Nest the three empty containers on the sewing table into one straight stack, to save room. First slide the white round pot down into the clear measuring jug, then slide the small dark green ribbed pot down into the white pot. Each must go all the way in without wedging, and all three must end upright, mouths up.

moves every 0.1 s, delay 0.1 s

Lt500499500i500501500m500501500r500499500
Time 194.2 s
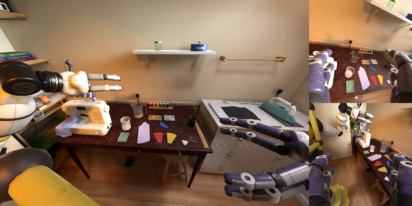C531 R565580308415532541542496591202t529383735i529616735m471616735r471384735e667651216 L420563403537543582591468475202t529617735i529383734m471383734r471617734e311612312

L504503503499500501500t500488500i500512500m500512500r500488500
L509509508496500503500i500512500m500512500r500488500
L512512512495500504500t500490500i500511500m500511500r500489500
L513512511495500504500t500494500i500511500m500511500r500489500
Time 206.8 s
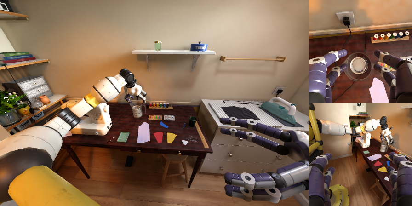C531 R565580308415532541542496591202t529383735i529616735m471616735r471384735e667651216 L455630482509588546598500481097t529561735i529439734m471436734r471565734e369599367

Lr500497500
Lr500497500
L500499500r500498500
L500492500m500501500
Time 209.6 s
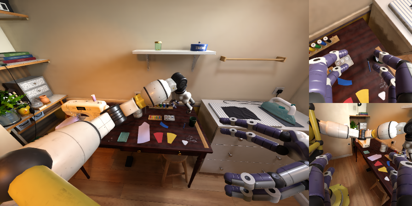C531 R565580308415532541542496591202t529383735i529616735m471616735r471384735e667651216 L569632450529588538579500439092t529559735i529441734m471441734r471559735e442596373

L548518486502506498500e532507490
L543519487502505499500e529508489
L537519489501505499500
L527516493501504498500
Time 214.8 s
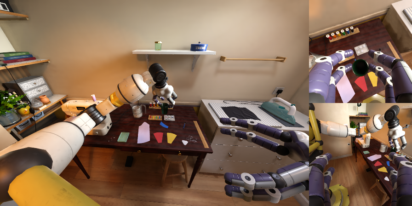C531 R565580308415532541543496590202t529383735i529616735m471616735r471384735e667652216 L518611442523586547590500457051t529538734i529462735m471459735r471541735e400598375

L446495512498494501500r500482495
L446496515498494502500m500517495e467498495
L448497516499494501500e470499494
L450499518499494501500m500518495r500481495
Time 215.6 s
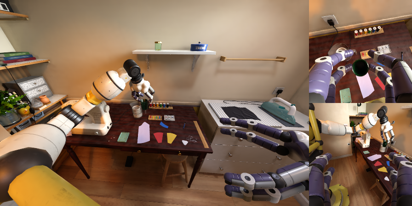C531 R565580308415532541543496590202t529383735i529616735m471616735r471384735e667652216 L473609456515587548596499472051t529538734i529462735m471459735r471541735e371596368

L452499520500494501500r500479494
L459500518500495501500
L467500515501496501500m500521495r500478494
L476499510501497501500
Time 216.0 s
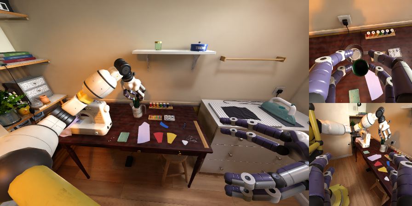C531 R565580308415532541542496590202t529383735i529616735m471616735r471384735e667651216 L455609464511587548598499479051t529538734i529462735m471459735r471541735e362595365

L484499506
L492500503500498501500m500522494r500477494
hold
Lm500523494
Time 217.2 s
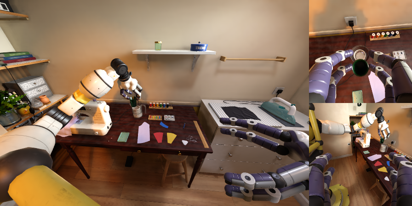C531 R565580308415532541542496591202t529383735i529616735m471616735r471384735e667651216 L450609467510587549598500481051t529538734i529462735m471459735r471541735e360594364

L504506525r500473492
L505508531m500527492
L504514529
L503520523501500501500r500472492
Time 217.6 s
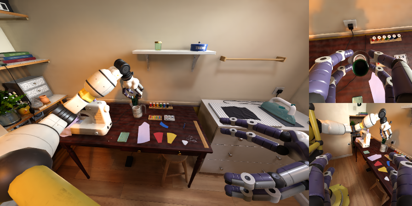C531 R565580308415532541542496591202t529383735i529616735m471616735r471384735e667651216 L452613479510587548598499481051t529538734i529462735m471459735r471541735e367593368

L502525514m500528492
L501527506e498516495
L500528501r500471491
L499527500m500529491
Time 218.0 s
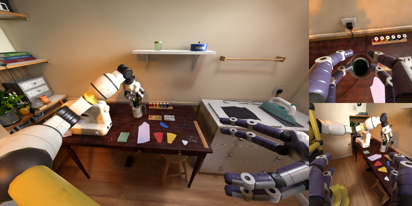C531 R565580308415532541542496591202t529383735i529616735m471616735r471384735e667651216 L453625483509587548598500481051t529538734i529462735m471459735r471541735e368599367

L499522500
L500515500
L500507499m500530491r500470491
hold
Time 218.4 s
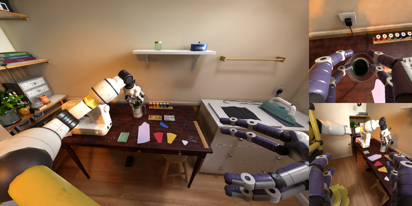C531 R565580308415532541542496591202t529383735i529616735m471616735r471384735e667652216 L453632483509587549598501481051t529538734i529462735m471459735r471541735e366601365

hold
Lr500469490
Lm500531490
Lt500507500i500493500m500525491r500475491
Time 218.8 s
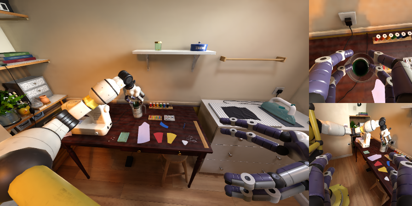C531 R565580308415532541542496591202t529383735i529616735m471616735r471384735e667652216 L453632483509587549598500481051t529538734i529462735m471459735r471541735e366602365

Lt500513500i500486500m500517493r500483493
Li500488500m500514493r500485493
Lm500512494r500487494
Lt500502500m500510496r500489496
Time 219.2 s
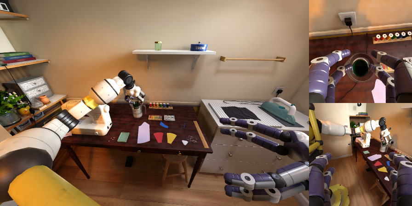C531 R565580308415532541542496591202t529383735i529616735m471616735r471384735e667652216 L453632483509587549598500481077t529551734i529449735m471459732r471541732e366602365

Lm500509498r500491497
Lm500507499r500493498
Lm500505499r500495499
Lm500504500r500497500
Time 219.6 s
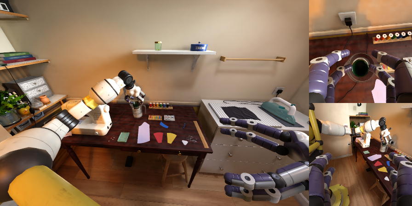C531 R565580308415532541542496591202t529383735i529616735m471616735r471384735e667652216 L453632483509587549598500481078t529552734i529449735m471458732r471541732e366602365

Lm500502500r500499500
Lm500500501r500501501
Lm500498501r500502501
Lt500502500i500498500m500495501r500506501
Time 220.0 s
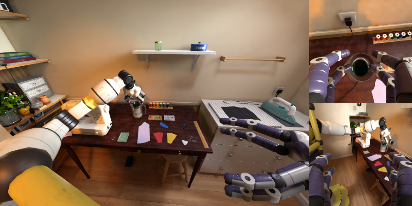C531 R565580308415532541542496591202t529383735i529616735m471616735r471384735e667652216 L453632483509587549598500481078t529552734i529449735m471456733r471544733e366602365

Lm500493501r500507501
Li500498500m500492501r500509501
Lm500494501r500508501
Lm500496500r500506501
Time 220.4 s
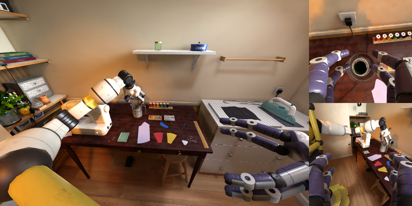C531 R565580308415532541542496591202t529383735i529616735m471616735r471384735e667652216 L453631483509587549598500481081t529553734i529447735m471449734r471550734e366602365

Lm500497500
Lr500505501
Lm500496501
Lm500495501r500505501
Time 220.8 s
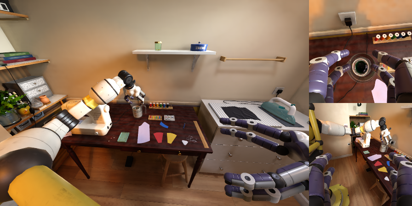C531 R565580308415532541542496591202t529383735i529616735m471616735r471384735e667652216 L453631483509587549598500481081t529553734i529447735m471449734r471551734e366602365

Lr500506501
Lm500494501
Lr500507501
Lm500493501
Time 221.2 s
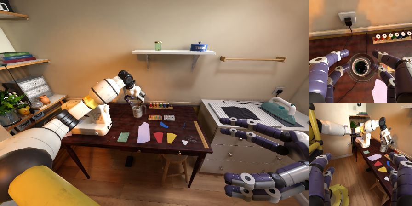C531 R565580308415532541542496591202t529383735i529616735m471616735r471384735e667652216 L453631483509587549598500481081t529553734i529447735m471449734r471551734e366602365

Lr500508501
hold
Lm500492501r500509501
hold
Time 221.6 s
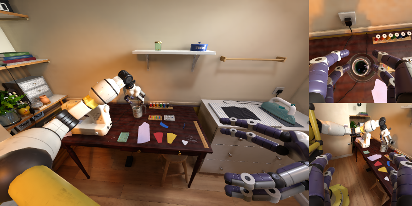C531 R565580308415532541542496591202t529383735i529616735m471616735r471384735e667652216 L453631483509587549598500481081t529553734i529447735m471449734r471552734e366602365

Lm500491501
Lr500510501
Lm500490500
Lr500511501
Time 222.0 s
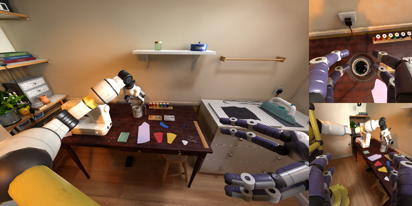C531 R565580308415532541542496591202t529383735i529616735m471616735r471384735e667652216 L453631483509587549598500481081t529553734i529447735m471449734r471552734e366602365

Lm500489501
L500495500m500489501r500512501
L500487500t500502500i500498500m500487501r500514501
L500475497t500514501i500486500m500476500r500527500
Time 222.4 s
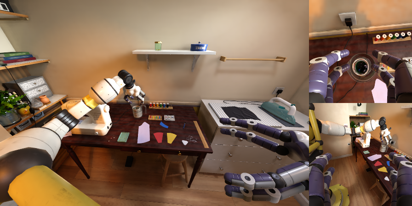C531 R565580308415532541542496591202t529383735i529616735m471616735r471384735e667652216 L453629483509587549598500481082t529554734i529446735m471440735r471560735e366600365

L499467492t500521500i500479500m500478499r500531498
L497463484i500482500m500489500r500514499
L495463476501500500500m500499500r500499500
L494468467502500500500m500504500r500491500
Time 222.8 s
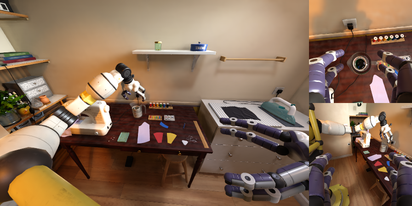C531 R565580308415532541542496591202t529383735i529616735m471616735r471384735e667652216 L451614476509586550598500481123t529574734i529426735m471422735r471582734e363595366

L493474461502500499500t500501500e479498491
L493480457502500499500e478501489
L492483456502500500500
L492485461502500500500
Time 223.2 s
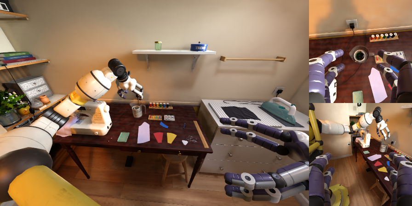C531 R565580308415532541542496590202t529383735i529616735m471616735r471384735e667652216 L449605460510583555598500481124t529575734i529425735m471425734r471576734e355595362

L494488466501500500500
L496493475499501500500
L497495483499501500500
L498496490
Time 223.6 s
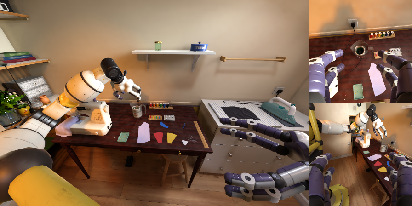C531 R565580308415532541542496591202t529383735i529616735m471616735r471384735e667652216 L447599447511580559598501481124t529575734i529425735m471425734r471576734e346594357

hold
hold
hold
hold
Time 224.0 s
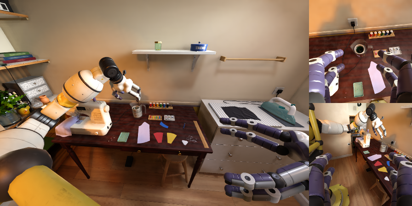C531 R565580308415532541542496591202t529383735i529616735m471616735r471384735e667651216 L446599446511581558598501481124t529575734i529425735m471425734r471576734e346593357

hold
hold
hold
hold
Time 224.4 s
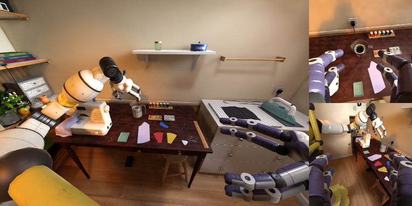C531 R565580308415532541542496591202t529383735i529616735m471616735r471384735e667651216 L446599446511581558598501481124t529575734i529425735m471425734r471576734e346593357

hold
hold
hold
hold
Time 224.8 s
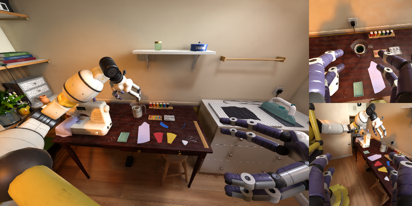C531 R565580308415532541542496591202t529383735i529616735m471616735r471384735e667651216 L446599446511581558598501481124t529575734i529425735m471425734r471576734e346593357

hold
hold
hold
hold
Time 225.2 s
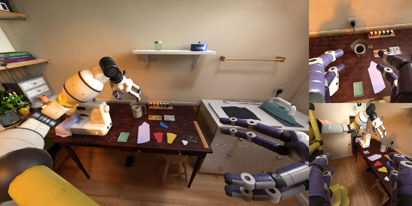C531 R565580308415532541542496591202t529383735i529616735m471616735r471384735e667651216 L446599446511581558598501481124t529575734i529425735m471425734r471576734e346593357

hold
hold
hold
hold
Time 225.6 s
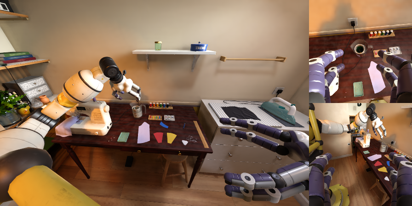C531 R565580308415532541542496591202t529383735i529616735m471616735r471384735e667651216 L446599446511581558598501481124t529575734i529425735m471425734r471576734e346593357

hold
hold
hold
hold
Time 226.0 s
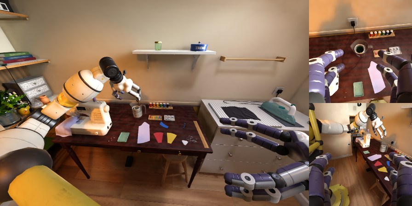C531 R565580308415532541542496591202t529383735i529616735m471616735r471384735e667651216 L446599446511581558598501481124t529575734i529425735m471425734r471576734e346593357

hold
hold
hold
hold
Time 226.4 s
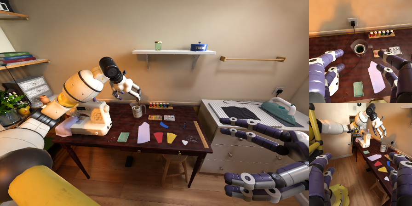C531 R565580308415532541542496591202t529383735i529616735m471616735r471384735e667651216 L446599446511581558598501481124t529575734i529425735m471425734r471576734e346593357

hold
hold
hold
hold
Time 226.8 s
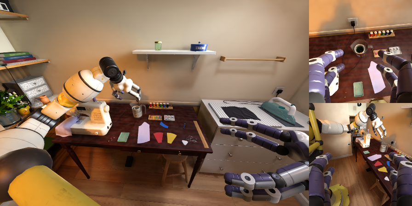C531 R565580308415532541542496591202t529383735i529616735m471616735r471384735e667651216 L446599446511581558598501481124t529575734i529425735m471425734r471576734e346593357

hold
hold
hold
hold
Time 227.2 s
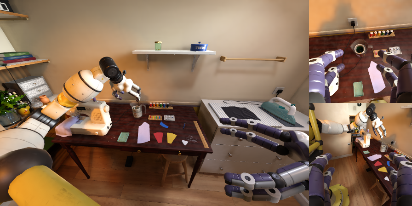C531 R565580308415532541542496591202t529383735i529616735m471616735r471384735e667651216 L446599446511581558598501481124t529575734i529425735m471425734r471576734e346593357

hold
hold
hold
hold
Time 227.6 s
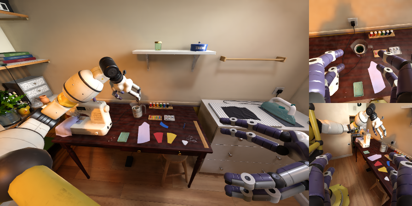C531 R565580308415532541542496591202t529383735i529616735m471616735r471384735e667651216 L446599446511581558598501481124t529575734i529425735m471425734r471576734e346593357

hold
hold
hold
hold
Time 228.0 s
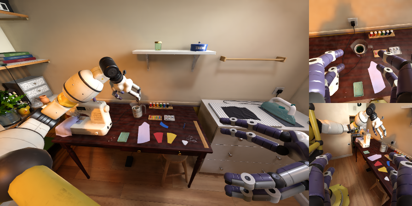C531 R565580308415532541542496591202t529383735i529616735m471616735r471384735e667651216 L446599446511581558598501481124t529575734i529425735m471425734r471576734e346593357

hold
hold
hold
hold
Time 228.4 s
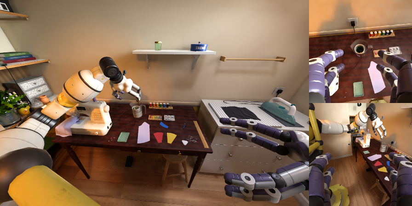C531 R565580308415532541542496591202t529383735i529616735m471616735r471384735e667651216 L446599446511581558598501481124t529575734i529425735m471425734r471576734e346593357

hold
hold
hold
hold
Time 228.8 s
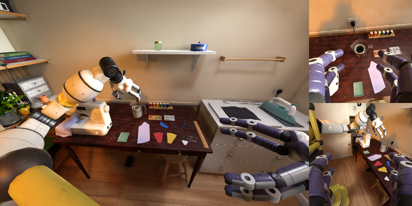C531 R565580308415532541542496591202t529383735i529616735m471616735r471384735e667651216 L446599446511581558598501481124t529575734i529425735m471425734r471576734e346593357

hold
hold
hold
hold
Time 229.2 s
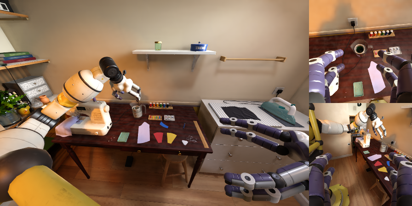C531 R565580308415532541542496591202t529383735i529616735m471616735r471384735e667651216 L446599446511581558598501481124t529575734i529425735m471425734r471576734e346593357

hold
hold
hold
hold
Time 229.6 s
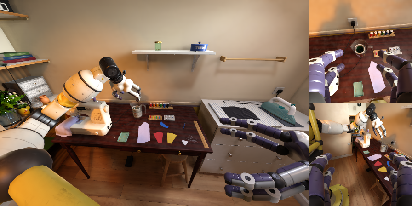C531 R565580308415532541542496591202t529383735i529616735m471616735r471384735e667651216 L446599446511581558598501481124t529575734i529425735m471425734r471576734e346593357

hold
hold
hold
hold
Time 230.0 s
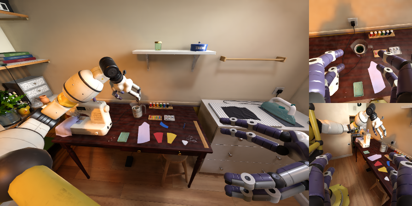C531 R565580308415532541542496591202t529383735i529616735m471616735r471384735e667651216 L446599446511581558598501481124t529575734i529425735m471425734r471576734e346593357

hold
hold
hold
hold
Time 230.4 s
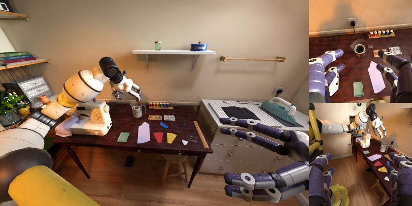C531 R565580308415532541542496591202t529383735i529616735m471616735r471384735e667651216 L446599446511581558598501481124t529575734i529425735m471425734r471576734e346593357

hold
hold
hold
hold
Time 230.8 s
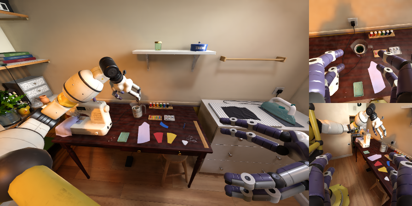C531 R565580308415532541542496591202t529383735i529616735m471616735r471384735e667651216 L446599446511581558598501481124t529575734i529425735m471425734r471576734e346593357

hold
hold
hold
hold
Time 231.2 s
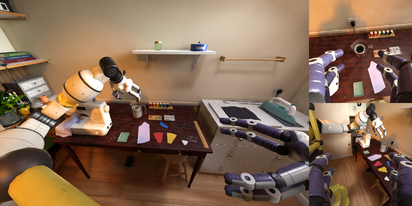C531 R565580308415532541542496591202t529383735i529616735m471616735r471384735e667651216 L446599446511581558598501481124t529575734i529425735m471425734r471576734e346593357

hold
hold
hold
hold
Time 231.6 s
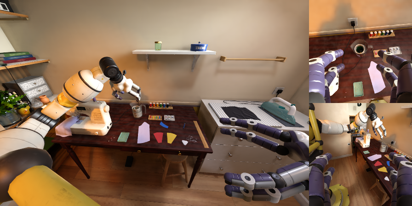C531 R565580308415532541542496591202t529383735i529616735m471616735r471384735e667651216 L446599446511581558598501481124t529575734i529425735m471425734r471576734e346593357

hold
hold
hold
hold
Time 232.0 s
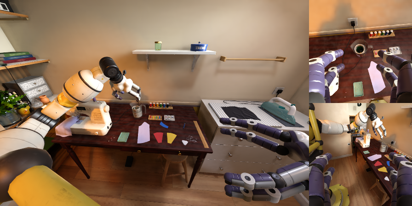C531 R565580308415532541542496591202t529383735i529616735m471616735r471384735e667651216 L446599446511581558598501481124t529575734i529425735m471425734r471576734e346593357

done
